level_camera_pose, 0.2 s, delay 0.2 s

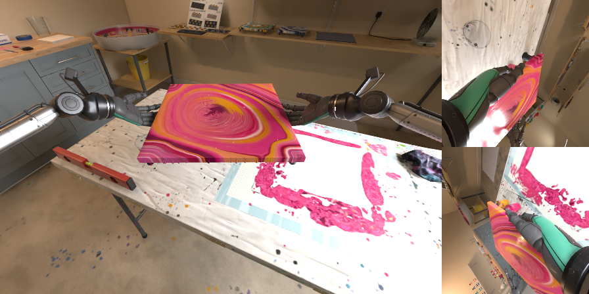R 192 266 508, -85 -14 51, 11 90 43, 15, tips 69 88 87, 30 114 118, 5 122 125, -19 114 119, -42 98 103. L -188 267 508, 85 -14 50, 11 -89 -43, 16, tips 69 -87 87, 30 -115 118, 6 -122 125, -19 -115 119, -42 -97 103. Base. Head 0 38. Camera 489, 0 68 73, 100 0 0
R548566377415486551511590543015t500500500i500500500m500500500r500500500l500500500 L453567377585486550511411457016t500500500i500500500m500500500r500500500l500500500 B500500500 E500500

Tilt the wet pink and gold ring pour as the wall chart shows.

R548566377416486552511590543014i500499500m500498501l501498500 L453567377585486550511411457014i499502501m500503501l500500501 B497508516
